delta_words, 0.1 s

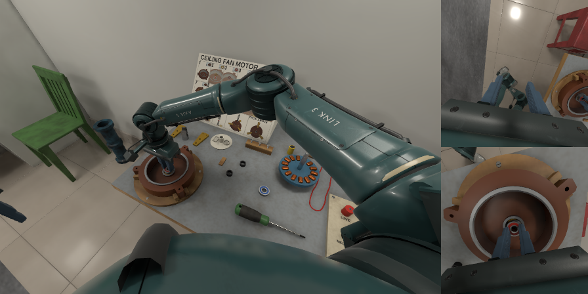R -184 458 357, 0 100 2, -90 -1 44, 18. L -407 322 103, 0 100 1, 45 -1 89, 46. Base. Head -18 46. Camera 506, 0 71 70, 100 0 0

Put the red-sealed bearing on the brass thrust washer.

R down 22 tipnear 1 open 1 L left 1 down 1 away 2 tipaway 0 B500500500
